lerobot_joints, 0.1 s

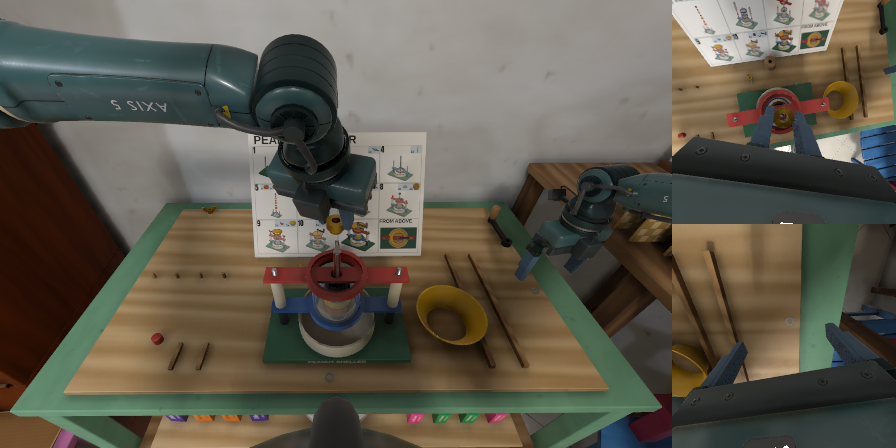R joints 97 56 -120 70 -77 69 -1, 518 -441 87, 0 1 -100, 19 -98 -1, 110. L joints 112 22 -95 112 -93 77 70, 434 0 294, 39 -14 -91, -36 -93 -1, 27. Torso joints 373. Base. Head 0 40. Camera 115 -1 551, 77 0 -64, 0 -100 0
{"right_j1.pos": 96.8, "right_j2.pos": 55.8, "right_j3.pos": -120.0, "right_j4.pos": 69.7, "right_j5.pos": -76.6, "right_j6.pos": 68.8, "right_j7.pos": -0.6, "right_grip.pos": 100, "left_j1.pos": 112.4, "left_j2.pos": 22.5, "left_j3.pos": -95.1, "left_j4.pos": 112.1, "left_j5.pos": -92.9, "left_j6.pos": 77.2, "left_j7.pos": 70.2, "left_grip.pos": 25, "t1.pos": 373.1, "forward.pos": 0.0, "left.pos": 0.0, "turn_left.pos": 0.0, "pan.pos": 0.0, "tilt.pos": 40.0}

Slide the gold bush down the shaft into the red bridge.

{"right_j1.pos": 96.1, "right_j2.pos": 55.6, "right_j3.pos": -119.9, "right_j4.pos": 67.8, "right_j5.pos": -76.6, "right_j6.pos": 68.4, "right_j7.pos": -0.7, "right_grip.pos": 100, "left_j1.pos": 111.4, "left_j2.pos": 22.2, "left_j3.pos": -95.9, "left_j4.pos": 112.5, "left_j5.pos": -94.5, "left_j6.pos": 76.4, "left_j7.pos": 71.0, "left_grip.pos": 20, "t1.pos": 373.0, "forward.pos": -0.1, "left.pos": 0.0, "turn_left.pos": 0.0, "pan.pos": 0.1, "tilt.pos": 40.1}
